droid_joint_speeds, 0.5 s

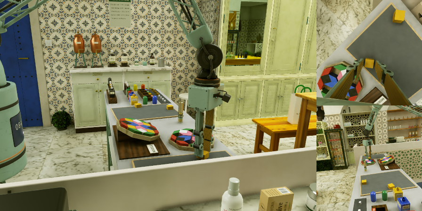R joints 17 56 95 0 29 35, 824 -245 797, 0 0 -100, -79 -61 0, 49. Torso joints 165. Camera 449 -1046 1204, 23 93 -27, 97 -24 1

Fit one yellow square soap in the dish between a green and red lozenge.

[0.00, 0.00, 0.00, 0.00, 0.01, -0.02, 1.00, 0.000]
